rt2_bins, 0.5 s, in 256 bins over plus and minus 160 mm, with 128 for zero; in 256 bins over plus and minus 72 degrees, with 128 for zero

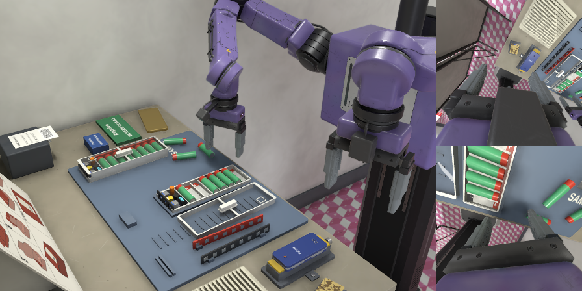R 402 -248 864, -1 0 -100, 45 -90 -1, 77. L 522 255 1067, 0 0 -100, 27 -96 0, 94. Base. Camera 1071 599 1505, -52 -68 -51, -79 61 0

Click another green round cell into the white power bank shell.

0 170 70 126 128 128 183 44 128 128 128 128 128 128 0 128 128 128
